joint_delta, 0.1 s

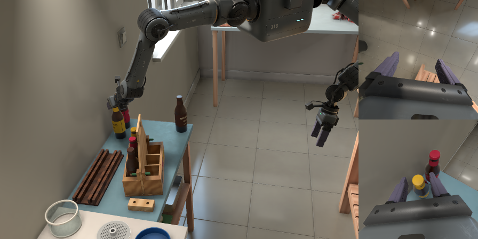R joints -10 97 -91 82 -40 7 77, -232 -717 193, -78 -7 -63, -9 100 0, 56. L joints 60 22 -97 98 -53 -25 -152, 378 -32 122, 6 -35 -94, -81 53 -25, 94. Torso joints 579. Camera 1255 -1037 1074, -76 33 -56, 43 90 -6

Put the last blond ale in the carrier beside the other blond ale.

R497487495487509500502500
